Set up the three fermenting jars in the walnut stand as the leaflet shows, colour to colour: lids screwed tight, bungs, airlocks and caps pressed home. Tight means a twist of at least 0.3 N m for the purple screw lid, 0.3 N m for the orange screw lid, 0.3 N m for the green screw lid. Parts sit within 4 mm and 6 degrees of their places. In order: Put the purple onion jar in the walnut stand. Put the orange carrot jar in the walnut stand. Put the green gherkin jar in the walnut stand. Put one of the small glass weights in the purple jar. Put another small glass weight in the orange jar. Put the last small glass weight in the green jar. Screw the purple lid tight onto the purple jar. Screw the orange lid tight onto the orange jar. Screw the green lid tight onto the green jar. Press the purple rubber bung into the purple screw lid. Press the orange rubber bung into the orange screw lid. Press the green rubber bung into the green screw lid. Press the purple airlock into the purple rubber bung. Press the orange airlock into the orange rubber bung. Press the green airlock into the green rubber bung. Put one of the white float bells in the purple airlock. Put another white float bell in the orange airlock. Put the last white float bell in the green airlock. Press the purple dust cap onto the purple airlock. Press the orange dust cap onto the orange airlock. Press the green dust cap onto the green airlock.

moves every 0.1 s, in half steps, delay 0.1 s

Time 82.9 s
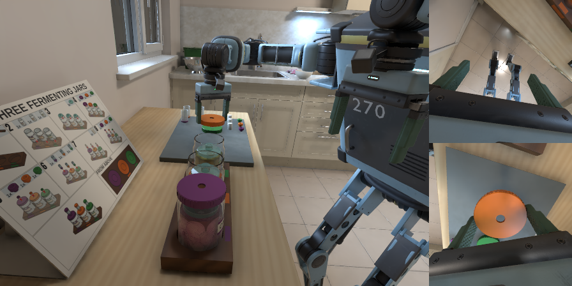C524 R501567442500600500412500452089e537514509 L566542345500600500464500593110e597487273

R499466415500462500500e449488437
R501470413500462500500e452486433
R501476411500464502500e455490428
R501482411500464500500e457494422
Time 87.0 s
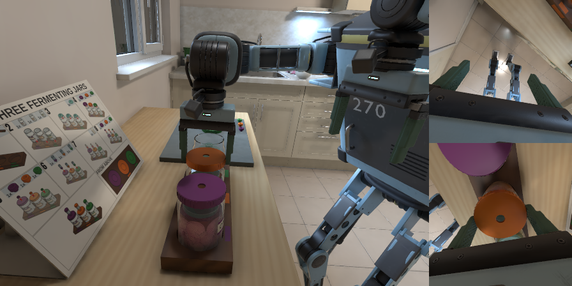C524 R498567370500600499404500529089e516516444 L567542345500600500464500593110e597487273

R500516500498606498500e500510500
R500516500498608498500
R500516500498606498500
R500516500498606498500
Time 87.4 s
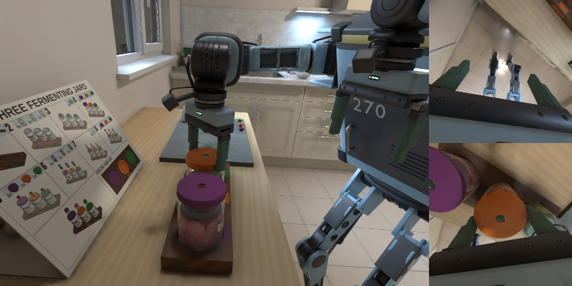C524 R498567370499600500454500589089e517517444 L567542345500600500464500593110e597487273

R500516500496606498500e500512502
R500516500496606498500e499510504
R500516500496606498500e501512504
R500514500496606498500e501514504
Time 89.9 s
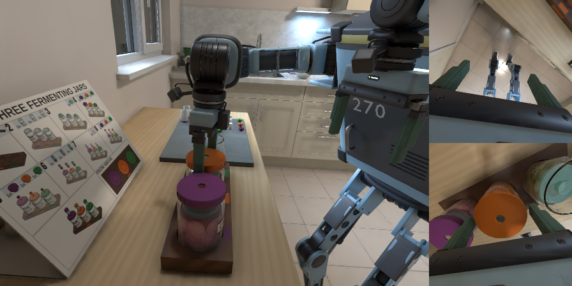C524 R498567370500600499505501600102e517518444 L566542345500600500464500593110e597487273

R500500500502394500500
R502502500500394500500
R500500500500392502500e499492506
R500500502500392502500
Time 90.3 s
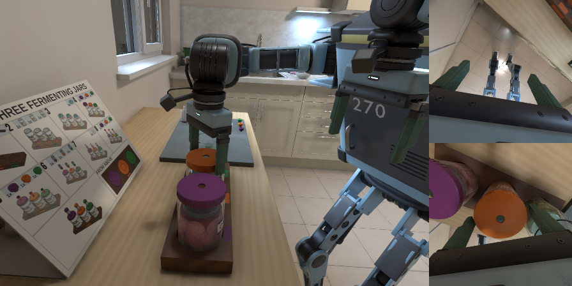C524 R498568370500600499431501572102e517517445 L566542345500600500464500593110e597487273

R500500500502394500500
R500502500502402500500
R500500500500438500500
R500500500500478500500
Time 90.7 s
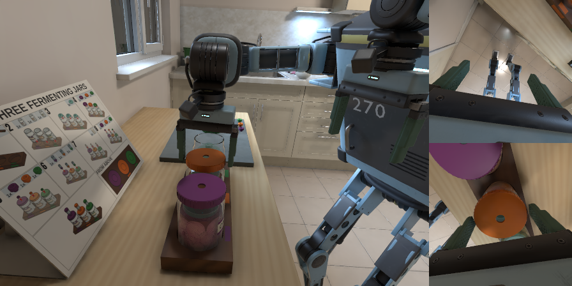C524 R498567370500600499400500506102e517517445 L566542345500600500464500593110e597487273

hold
R500500500500502500460
R500500500500502500460
R500502500500500500460
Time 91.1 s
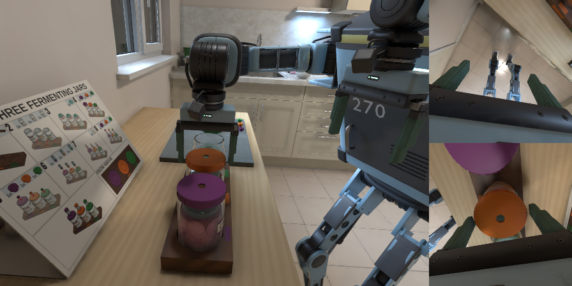C524 R498567370500600499400500502090e517517445 L566542345500600500464500593110e597487273

R502502500500500500490
R502502500500500500490
R500508500500500500490
R500514500
R500522500
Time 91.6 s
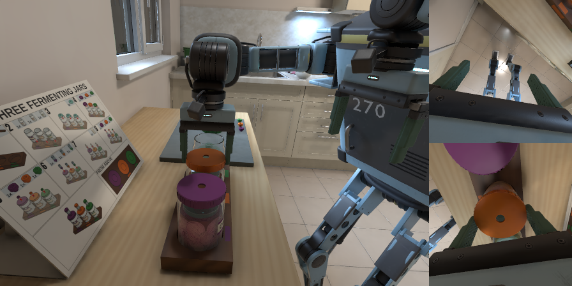C524 R498567370500600499400500502086e517517445 L567542345500600500464500593110e597487273

R500528500500506500500e500506502
R500528500500542500500
R500528500500578500500
R500528500500594498500
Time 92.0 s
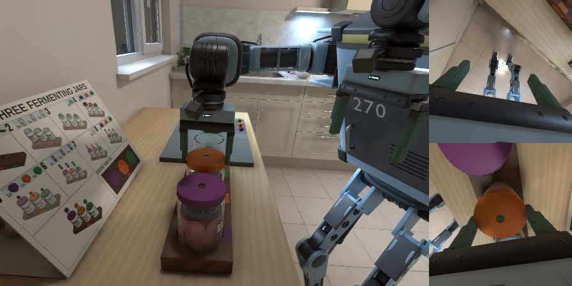C524 R498567370500600499403500524086e517517444 L567542345500600500464500593110e597487273

R500528500500598498500e501516504
R500528500500600498500e501512504
R500528500498600498500e501516504
R500528500498600498500e501518504
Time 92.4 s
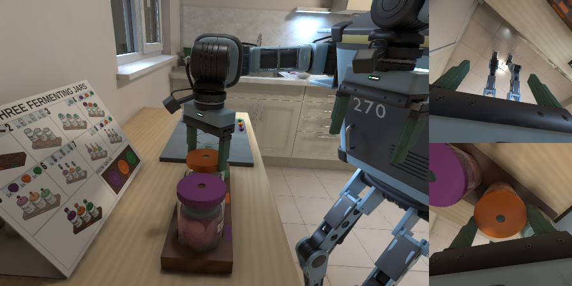C524 R498568370499600500444500583086e517517444 L567542345500600500464500593110e597487273

R500528500498596498500
R500526500498578498500
R500526500498558498500
R500526500496550498500
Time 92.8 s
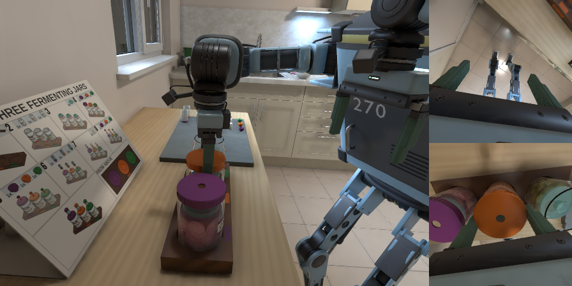C524 R498568370499600500503500600086e517519444 L567542345500600500464500593110e597487273

R500526500496546498500
R500526500498530498500
R500526502498514498500
hold
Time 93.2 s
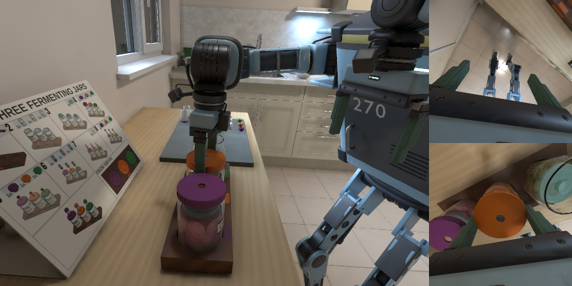C524 R498568370499600500527500596086e517519444 L567542345500600500464500593110e597487273

hold
R500514502
R500504502498504498517
R500502502
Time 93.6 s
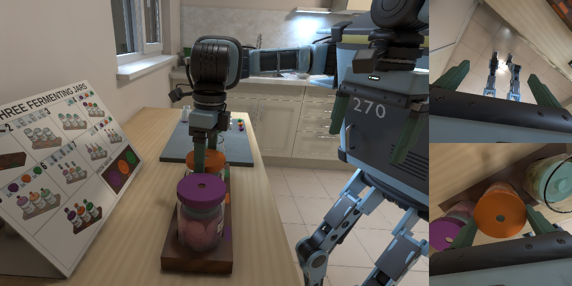C524 R498568370500600500528500596086e517520444 L566542345500600500464500593110e597487273

hold
hold
R500496498
R500478498500500500500e498482500
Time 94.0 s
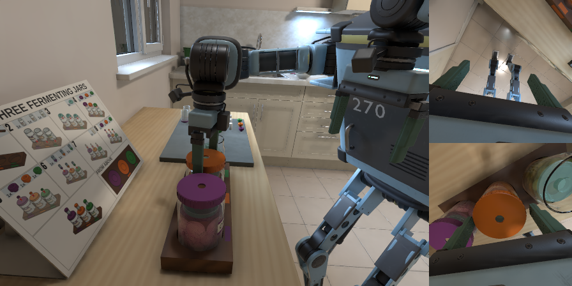C524 R498568370500600499529501596103e517520444 L566542345500600500464500593110e597487273

R500456502500496500500e498472502
R500436514500484500500e497466510
R502428529502474500500e497462522
R502436551502468500500
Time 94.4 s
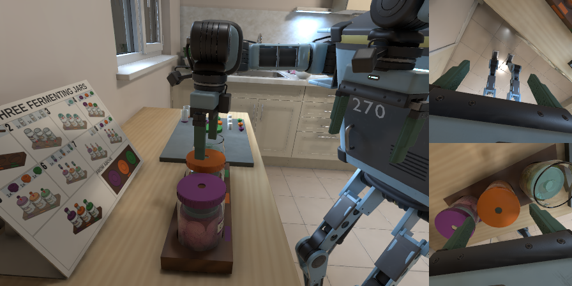C524 R498555373500600500519500598103e516512447 L566542345500600500464500593110e597487273

R504448567500466500500
R504468583500466500500
R502482593502466500500e507476588
R504496597502464498500e514478597
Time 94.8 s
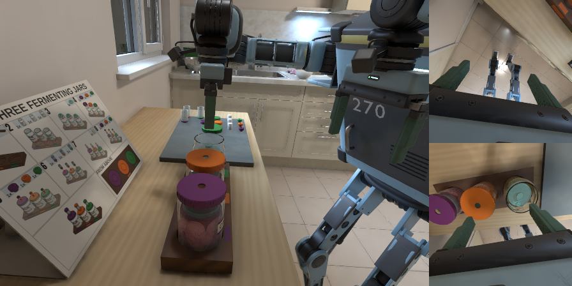C524 R498546391499600500492500600103e517508464 L566542345500600500464500593110e597487273

R504504595500464498500e518496593
R504514595500466498500
R504520595502466500500
R502524593502464500500
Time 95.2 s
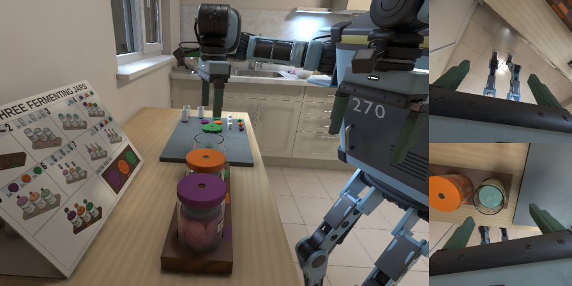C524 R499549412500600499465500594103e522509484 L566542345500600500464500593110e597487273

R503526591502464498500
R503530591500466498500
R503532591500466500500
R505534591502464500500
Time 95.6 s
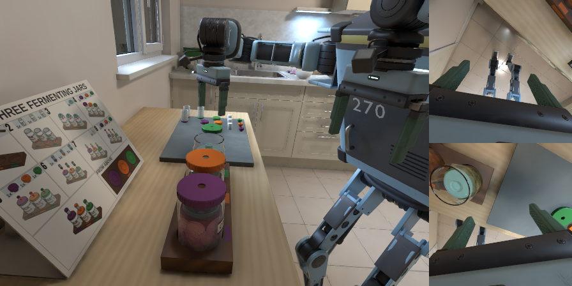C524 R500555432500600499442501581103e531513502 L566542345500600500464500593110e597487273

R505536589502464500500
R503538587500464500500
R501540587500464500500
R503540587500464500500
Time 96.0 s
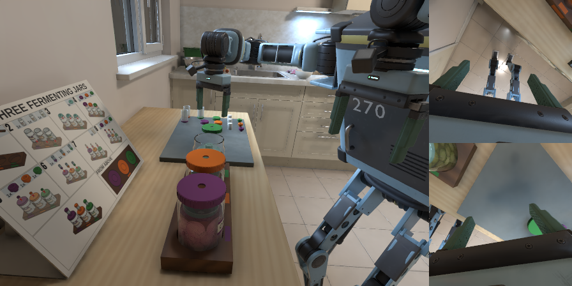C524 R501563452500600500421500562103e544514516 L566542345500600500464500593110e597487273

R503542585500464500500
R503544585502466500500
R503546585502466500500
R503546585500464500500
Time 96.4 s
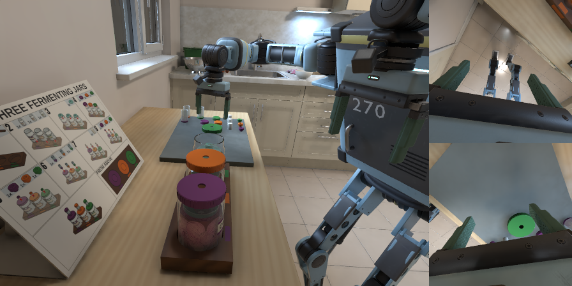C524 R502573471500600500408500539103e556514525 L566542345500600500464500593110e597487273

R502546583500464500500
R502544577500468500500
R503540569500470500500
R502534561500474502500
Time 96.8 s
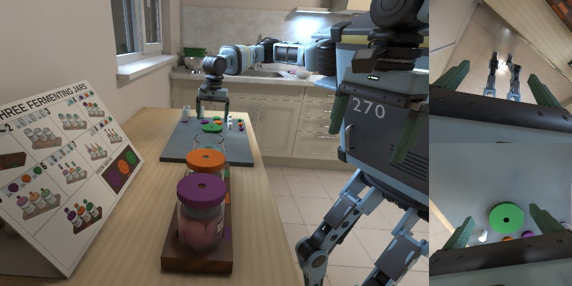C524 R503582488500600500401501514103e565512530 L566542345500600500464500593110e597487273

R502528549500480502500
R500518528502488500500
hold
R500500500
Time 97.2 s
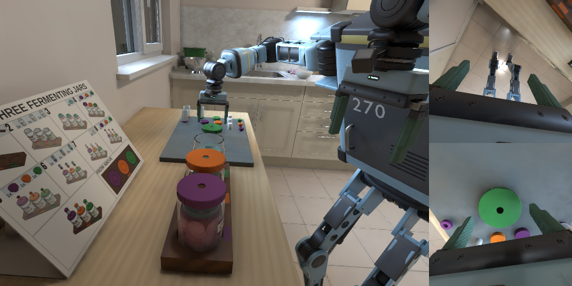C524 R503586495500600500400500504103e568511531 L566542345500600500464500593110e597487273

hold
hold
hold
R500520500
R500538500
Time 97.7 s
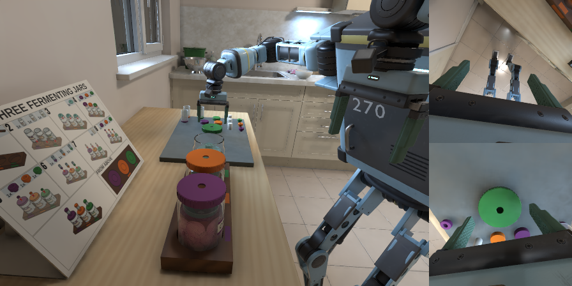C524 R503588495500600500400500504103e567511531 L566542345500600500464500593110e597487273

R500540500
R500534500
R500520500
hold
